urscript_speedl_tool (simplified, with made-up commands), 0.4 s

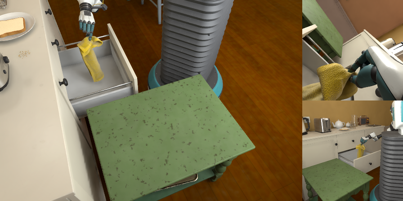R -327 706 949, -13 81 -56, 39 -48 -79, 0, tips 6 36 124, 17 48 125, 6 45 63, -10 43 56, -22 42 51. Camera 1383, 0 80 60, 100 0 0

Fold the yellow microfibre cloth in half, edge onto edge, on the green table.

speedl(in_tool([-0.009, 0.054, 0.035, 0.08, 0.05, -0.77]), a=5)
rq_move(255)
set_thumb([0.000, 0.000, 0.000])
set_index([0.000, 0.000, 0.000])
set_middle([0.000, 0.000, 0.000])
set_ring([0.000, 0.000, 0.000])
set_little([0.000, 0.000, 0.000])
